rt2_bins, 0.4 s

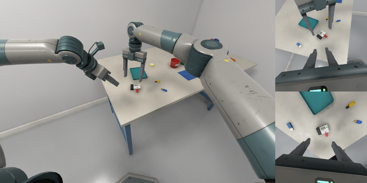R 663 134 918, -15 6 -99, -31 -95 -1, 96. L 556 219 955, 46 -28 -85, -53 -85 -1, 38. Camera 135 17 1324, 70 12 -70, 16 -99 0

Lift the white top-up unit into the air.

0 141 124 112 124 115 182 64 127 128 127 128 128 128 179
